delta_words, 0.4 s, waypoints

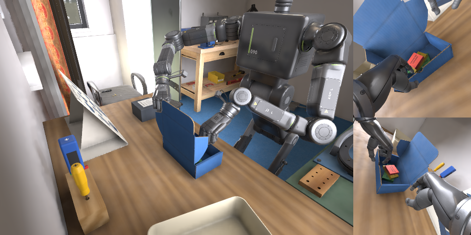R -44 436 755, 4 97 -24, -2 -23 -97, 14, tips 15 26 125, 15 68 126, 7 44 74, -10 40 66, -21 39 60. L 124 495 631, -6 100 -3, 89 7 46, 14, tips 15 -26 125, 15 -68 125, 6 -44 74, -10 -40 67, -21 -39 60. Base. Camera 553, 0 51 86, 100 0 0

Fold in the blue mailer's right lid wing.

R right 2 down 1 near 2 tipaway 0 close 1t500500499i500500500m500500500r500500500l500500500 L right 2 up 1t500500500i500500500m500500500r500500500l500500500 B500500500
